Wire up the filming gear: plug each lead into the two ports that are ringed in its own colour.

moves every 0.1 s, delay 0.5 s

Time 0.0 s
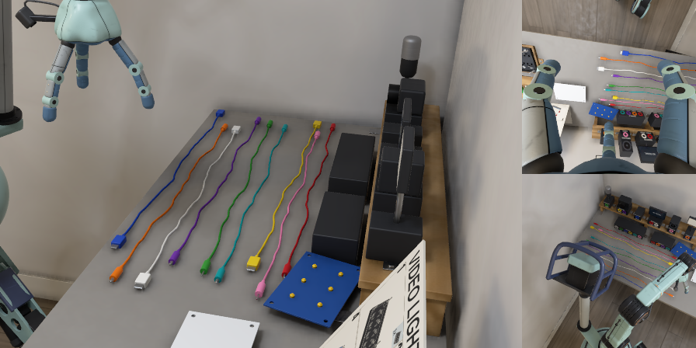C527 R446587481500600500557500582142t500418647i571541647m429541647e373513526

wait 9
R499501499500501500500t500501500i499500500m501500500
R496505494500504500500t500512500i490494500m510494500
R492511488500509500500
R487519480500515500500t500510499i491495499m509495499
R482526472500521500500t500507499i491495499m509495499
R478531467500524500500t500506500i490495500m510495500
R476533464499526500500t500505500i490494500m510494500
R476534463499527500500t500506500i489494500m511494500
R476534463500528500500t500507500i490494500m510494500
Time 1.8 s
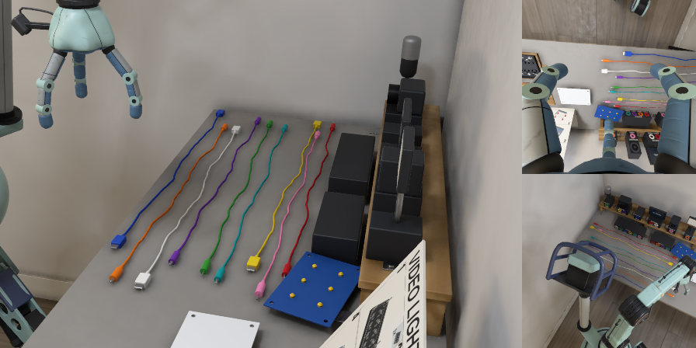C527 R442592476501600500567499574123t500430647i560535647m440535647e373513526

R475534463500527501500t500508500i490494500m510494500
R476533464499527501500t500508500i490494496m510494496
R477533464499527500500t500509500i490494492m510494492
R476534464499527500500t500509500i488493487m512493487
R475534463499527500500t500511497i490494490m510494490
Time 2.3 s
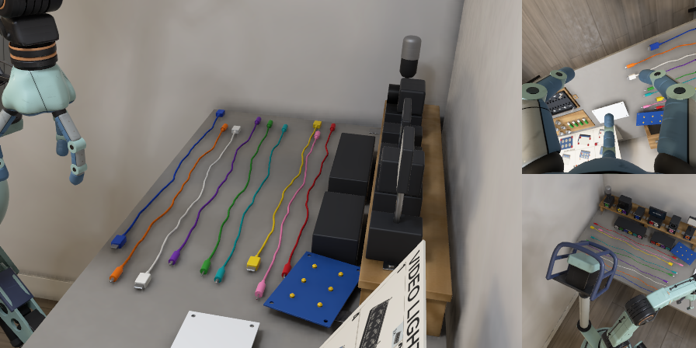C527 R429610457501600501594499533094t500440646i545526647m455526647e376516518

R476533464499526500500t500512492i490494494m510494494
R478531467499524501500t500512489i491495498m509495498
R480528471500522501500t500512489i495497499m505497499
R486520478499517500500t500510494i495497500m505497500
R491513486499510500500t500508497i496498500m504498500
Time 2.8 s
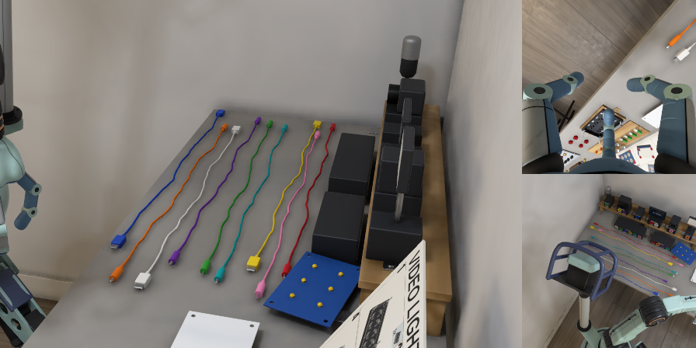C527 R416628438501600501598500483057t500454646i528516635m472516635e380523504

R496506493499505500500t500506499
R499502498t500505500i498499500m502499500
Rt500504500
Rt500504499i497498498m503498498
Rt500504500i500499500m501500500
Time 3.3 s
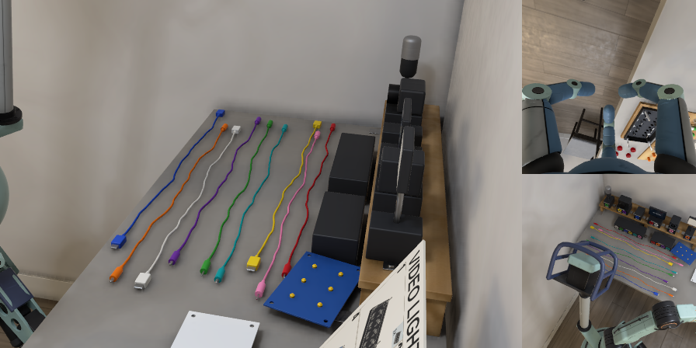C527 R406641424500600500586500450031t500473633i519511633m481511633e381530491

Rt500506497i492495495m508495495 B502502502
Rt500499500i500500501m500500501 B504506505
Rt500500501i502501501m498501501 B507511509
B510516513
B513520516
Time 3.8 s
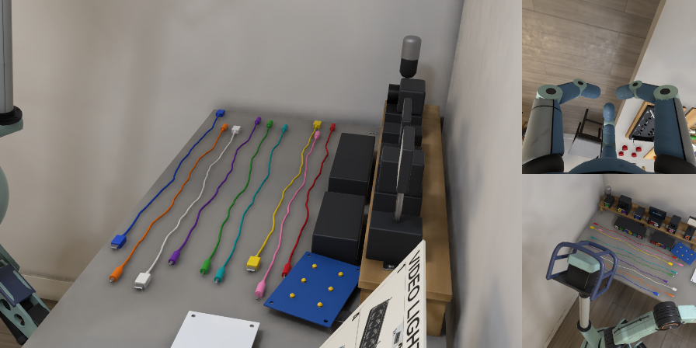C527 R406641424500600500586500448022t500479632i516509632m484509632e381530491

B515524519
B517527522
B519531525
B521533527
B522535528
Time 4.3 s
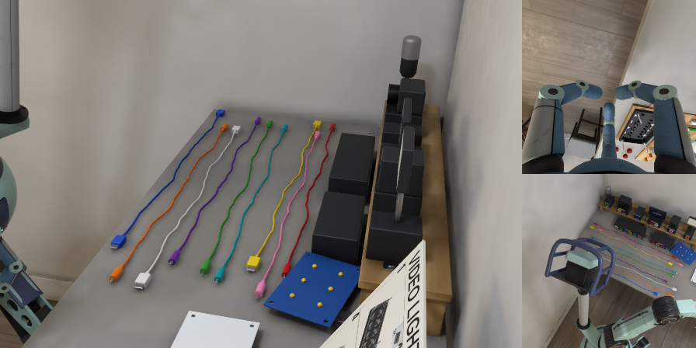C527 R417641429500600500588500452021t500481633i516509632m484509632e390530495

B523537529
B523538531
B524538531
B524539531
B523538531
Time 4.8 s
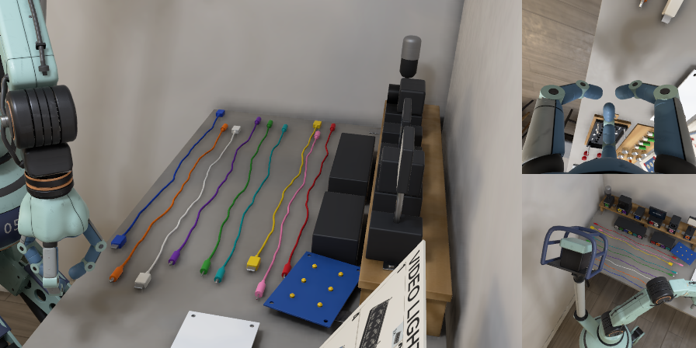C527 R446641443500600500592500460022t500481633i516509632m484509632e412530506

B523537530
B522535528
B520532526
B518530525
B517527522
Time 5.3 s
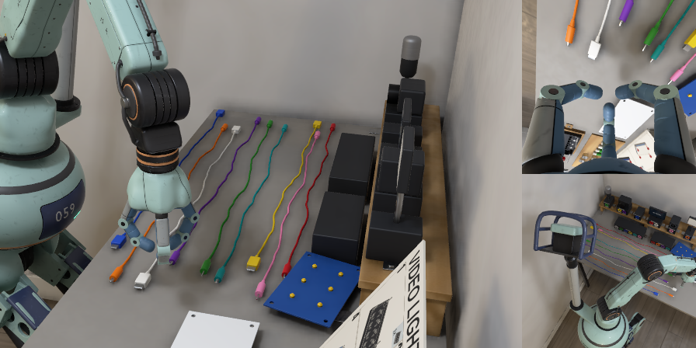C527 R478641465500600500596500471022t500481633i516509632m484509632e437530524

B515523519
B512519515
B509515512
B507511509
B504506505
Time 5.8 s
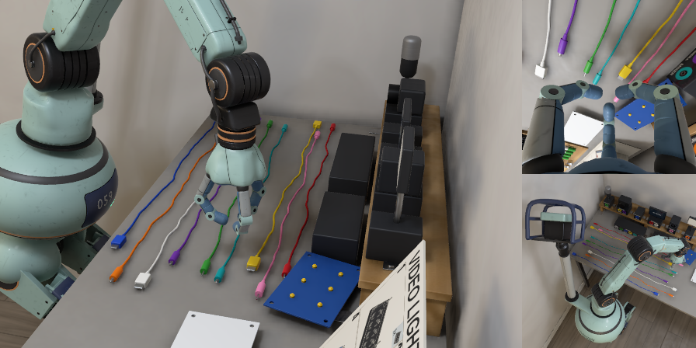C527 R503641485500600500598500481022t500481633i517509632m484509632e456530540

hold
hold
hold
hold
R500509500500499500500
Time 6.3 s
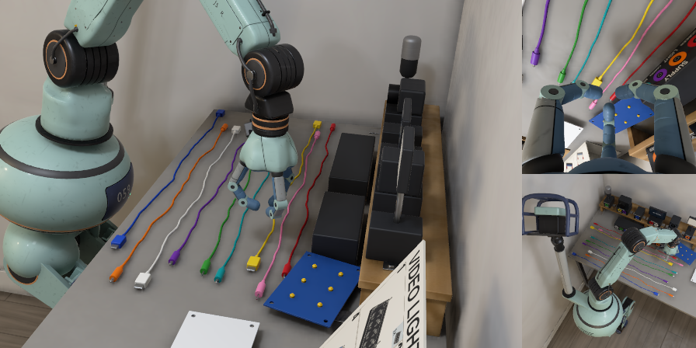C527 R513641495500600500599500485022t500481633i517509632m484509632e464530547

R498519498500497500500
R497531497500496500500
R496539497500495500500
R497539498500496500500
R498533499500498500500t500505500i496498500m504498500
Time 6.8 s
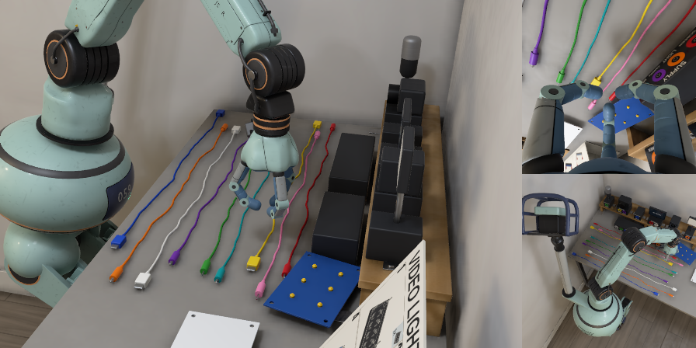C527 R512643495500600500599500485022t500481633i517509632m484509632e464531547

R499522500
R500513500t500505500i496498500m504497500
R500505500t500505500i496498500m504497500
R500502500t500504500i496498500m504497500
Rt500504500i496498500m504498500
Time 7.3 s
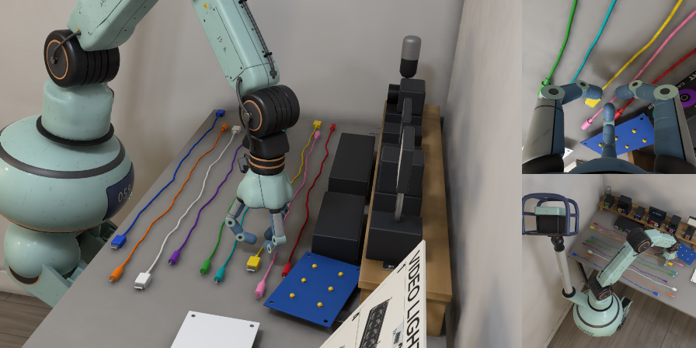C527 R511662493500600500600500492018t500484633i515508633m485509633e470539541

Rt500505500i496497500m504498500
Rt500505500i496497500m504498500
Rt500505500i495497500m505497500
Rt500501499i499500499m505497499
Rt500507495i491495493m509495493
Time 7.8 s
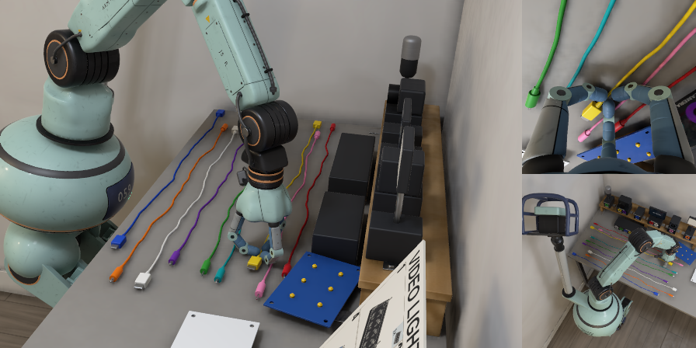C527 R511664493500600500600500492006t500490633i511506633m491505633e471540540

Rt500518484i477487477m522487477
Rt500527474i469482461m530482460
Rt500528470i468481455m532481454
Rt500526472i468482456m531481456
Ri469482457
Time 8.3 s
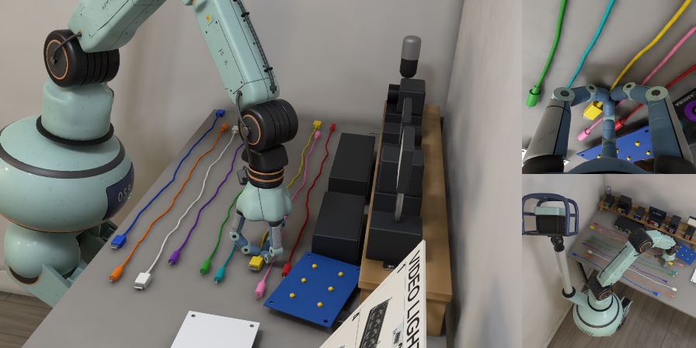C527 R511664493500600500600500492003t500492634i510506633m492505634e471540540

Rm531481457
Rt500526473
hold
R500499500
R500491500500499500500
